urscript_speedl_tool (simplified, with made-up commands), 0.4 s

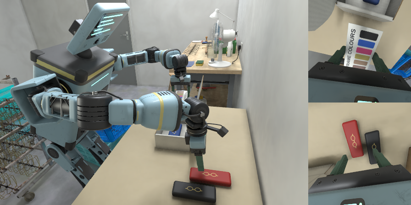R 132 516 534, 12 99 -5, -26 -1 -97, 76. L 124 494 1059, 1 100 1, -96 1 27, 79. Base. Camera 1452, -4 45 89, 100 8 0

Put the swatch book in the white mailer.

right: speedl(in_tool([0.000, 0.000, 0.000, 0.00, 0.00, 0.00]), a=5)
right: rq_move(78)
left: speedl(in_tool([0.238, -0.001, -0.005, 0.01, 0.00, -0.02]), a=5)
left: rq_move(85)
set_base([0.000, 0.000, 0.000])
